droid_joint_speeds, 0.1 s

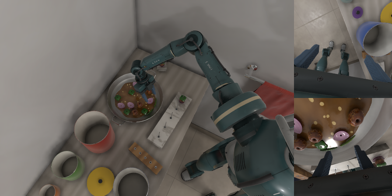R joints 34 99 -72 83 -57 73 -140, 229 -561 74, -17 38 -91, -92 -39 1, 54. L joints 98 9 -82 76 96 -101 69, 480 -11 302, 0 0 -100, 0 -100 0, 110. Torso joints 479. Base. Camera 474 -89 1083, -20 -41 -89, -91 42 1

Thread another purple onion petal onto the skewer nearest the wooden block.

[-0.02, -0.04, -0.02, -0.03, 0.00, -0.03, -0.02, 0.51, 0.00, 0.00, 0.00, 0.00, 0.00, 0.00, 0.00, 0.00, 0.000, 0.000, 0.000, 0.00]
